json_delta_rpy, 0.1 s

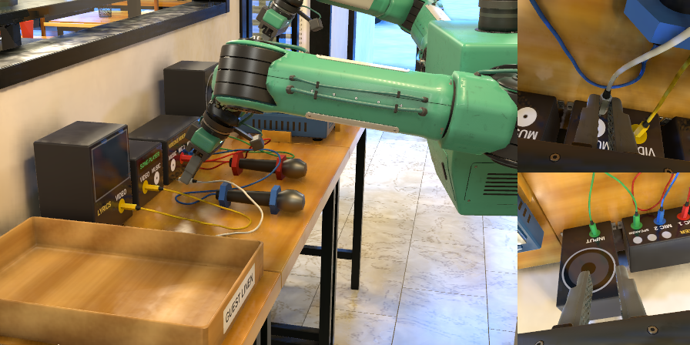R 499 -487 253, 48 -10 -87, 21 98 1, 25. L 627 -161 51, 49 -10 -87, 20 98 0, 10. Base. Camera 397 1293 541, 5 -95 -31, -100 -5 0

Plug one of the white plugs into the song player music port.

{"right": {"position": {"x": -0.1, "y": 0.3, "z": 0.2}}, "left": {"position": {"x": 0.5, "y": 0.5, "z": -0.3}, "grip": 0.00}}
